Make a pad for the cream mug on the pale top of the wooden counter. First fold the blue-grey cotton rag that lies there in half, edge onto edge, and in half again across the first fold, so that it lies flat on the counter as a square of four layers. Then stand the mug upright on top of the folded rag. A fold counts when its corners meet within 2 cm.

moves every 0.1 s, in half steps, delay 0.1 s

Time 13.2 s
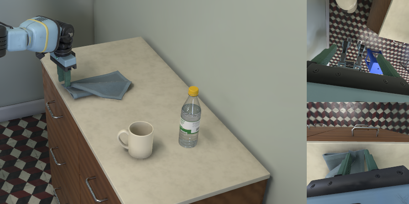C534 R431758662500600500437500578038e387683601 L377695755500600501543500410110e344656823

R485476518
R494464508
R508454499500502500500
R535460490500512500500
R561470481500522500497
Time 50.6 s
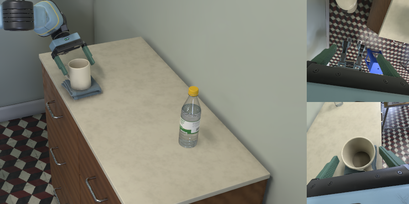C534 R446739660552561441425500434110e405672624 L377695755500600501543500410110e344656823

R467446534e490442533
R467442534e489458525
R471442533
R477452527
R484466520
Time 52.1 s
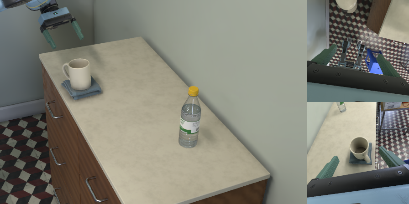C534 R436721671552561441425500434110e401655634 L377695755500600501543500410110e344656823

done
